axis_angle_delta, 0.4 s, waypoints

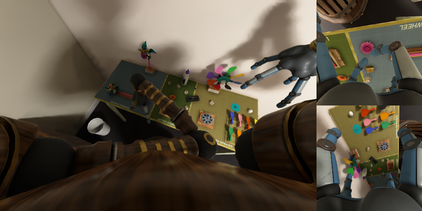R 376 -530 359, 0 1 -100, -8 100 1, 195, tips 0 -110 179, 110 0 179, 0 110 179, -110 0 179. L 454 82 40, 0 0 -100, -22 97 0, 19, tips 0 19 163, 146 0 158, 0 -19 163, -146 0 158. Camera 94 -8 762, 43 -2 -90, -5 -100 0

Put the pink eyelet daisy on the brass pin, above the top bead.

right position: 0.0 0.0 0.0; index: 0.0 0.0 0.0; middle: 0.0 0.0 0.0; ring: 0.0 0.0 0.0
left position: -0.9 -0.2 -3.6; gripper: 1.9; thumb: 0.0 0.0 0.0; index: 0.0 0.0 0.0; middle: 0.0 0.0 0.0; ring: 0.0 0.0 0.1
